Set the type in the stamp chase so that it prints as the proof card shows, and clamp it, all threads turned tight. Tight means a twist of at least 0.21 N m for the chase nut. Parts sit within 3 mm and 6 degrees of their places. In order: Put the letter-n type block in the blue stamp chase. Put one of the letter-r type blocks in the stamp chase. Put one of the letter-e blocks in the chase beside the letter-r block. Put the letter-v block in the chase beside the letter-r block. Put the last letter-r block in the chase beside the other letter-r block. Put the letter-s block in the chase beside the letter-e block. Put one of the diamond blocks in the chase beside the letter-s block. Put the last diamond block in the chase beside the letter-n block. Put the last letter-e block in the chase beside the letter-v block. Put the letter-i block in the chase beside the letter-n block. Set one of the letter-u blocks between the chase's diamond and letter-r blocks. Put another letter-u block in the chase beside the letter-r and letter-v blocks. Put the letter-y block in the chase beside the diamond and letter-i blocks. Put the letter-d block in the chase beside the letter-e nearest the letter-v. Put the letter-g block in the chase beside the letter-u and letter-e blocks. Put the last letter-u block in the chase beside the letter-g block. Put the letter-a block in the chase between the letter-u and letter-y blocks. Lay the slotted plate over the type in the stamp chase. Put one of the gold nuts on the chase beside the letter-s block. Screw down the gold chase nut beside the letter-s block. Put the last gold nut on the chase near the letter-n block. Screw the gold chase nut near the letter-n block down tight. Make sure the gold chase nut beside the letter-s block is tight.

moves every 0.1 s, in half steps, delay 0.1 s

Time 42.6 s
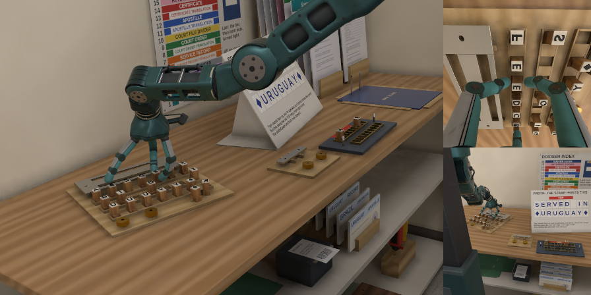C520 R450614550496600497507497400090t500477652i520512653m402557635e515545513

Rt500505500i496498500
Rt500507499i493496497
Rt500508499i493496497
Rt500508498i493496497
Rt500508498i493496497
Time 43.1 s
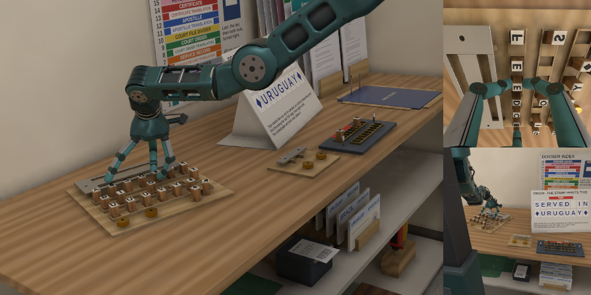C520 R450614550496600497507497400082t500483652i515509651m402557635e515545513

Rt500508498
Rt500508497
hold
Ri493496496
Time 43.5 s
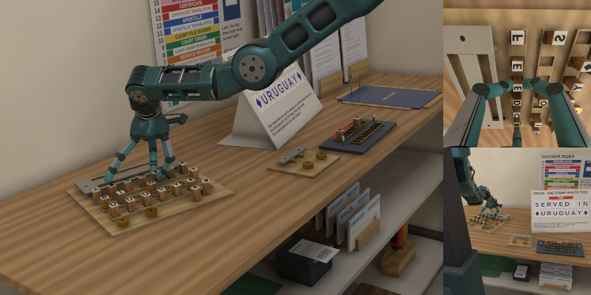C520 R450614551496600497507497400080t500485652i515509651m402557635e515545513

hold
hold
R500470500
R500444500501506502500
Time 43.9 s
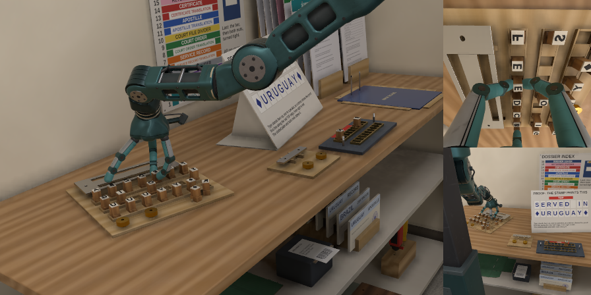C520 R450614551495600497507497400080t500485652i515509651m402557635e515545513

R498446501497528510500
R498466501494552517500
R495480504491568522500
R496486506492576524500
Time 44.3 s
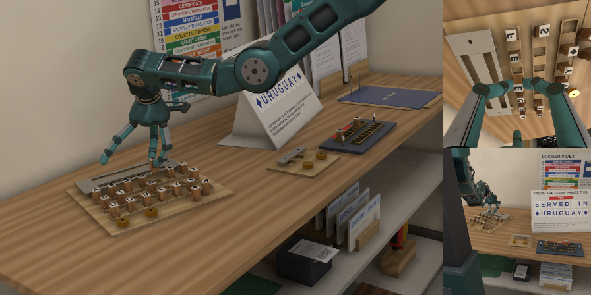C520 R449604550488599497489495401080t500486652i516509651m402557635e517547513

R495488504492576524500
R494490502491576527500
R493488505489576528500
R496486506487574528500
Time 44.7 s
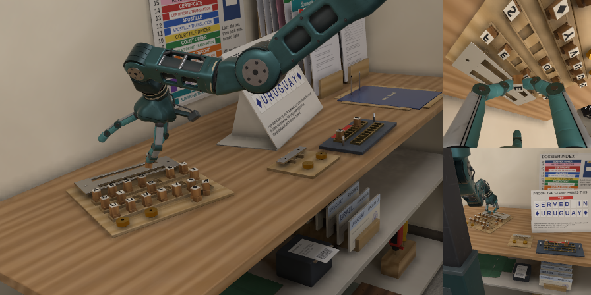C520 R448602552467594505436481426080t500486652i516509651m402557635e518548513

R496482506482572532500
R496482508477570534500
R500478511473566536500
R502476512471564536500
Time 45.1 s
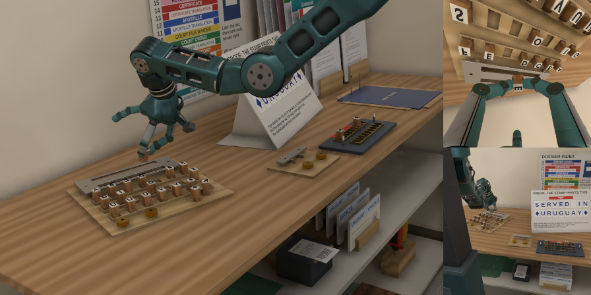C520 R446598553452587514416459464080t500486652i516509651m402557635e520550514

R505478513467564538500
R510476515463562537500
R516478520460560536500
R521480522458560535500
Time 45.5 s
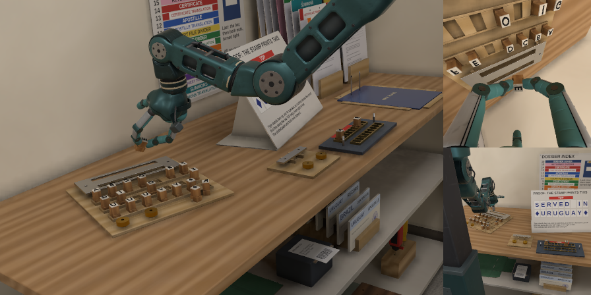C520 R447593556438575521426435514080t500486652i516509651m402557635e527555517

R526484524455558534500
R531486527452558533500
R536490529452558531500
R543494531448558528500
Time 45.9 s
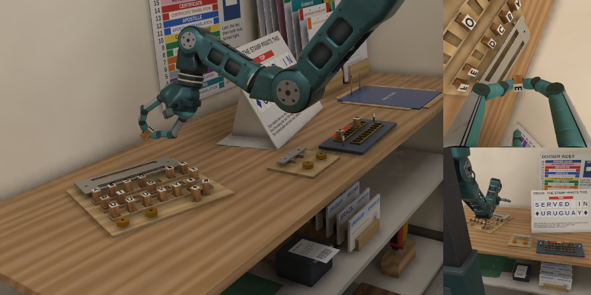C520 R452589561431566528460432561080t500486652i516509651m402557635e536561520

R549498533448556526500
R553500534446556522500
R558500534447558518500
R563502536445558514500
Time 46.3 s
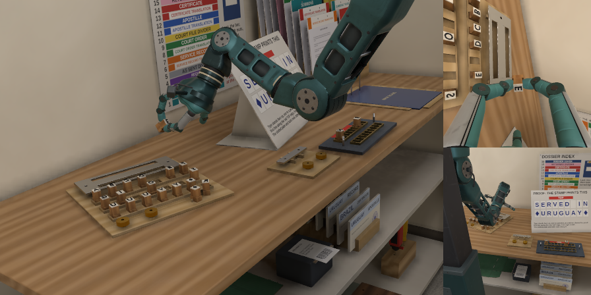C520 R464588568432565534509462592080t500486652i516509651m402557635e550568522

R567502537447560511500
R572502537447560507500
R574502539448562504500
R579502541449564500500
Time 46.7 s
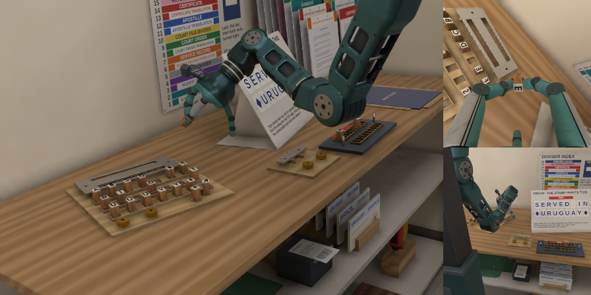C520 R477588575440572535546495589080t500486652i516509651m402557635e556570521

R582502542452564497500
R586502543453564494500
R591502545455566493500
R596502545456568491500
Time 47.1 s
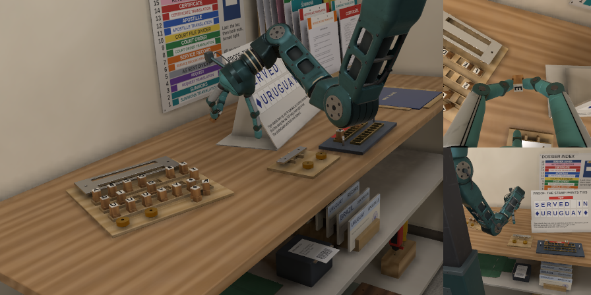C520 R494589583456584531580522556080t500486652i516509651m402557635e563572522

R599502548457570488500
R604502551458570486500
R610504555460568485500
R613504558464568484500
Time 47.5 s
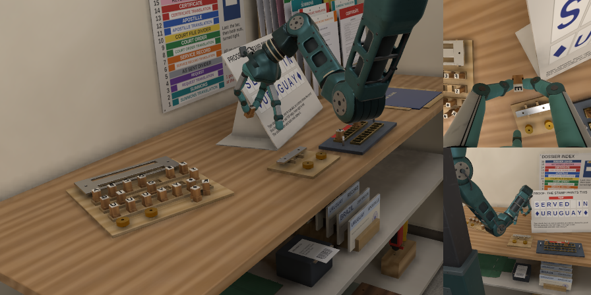C520 R516590592475595519597525503080t500486652i516509651m402557635e567571526

R617504561466566483500
R617502561470562483500
R617504563473556485500
R617504563475552486500
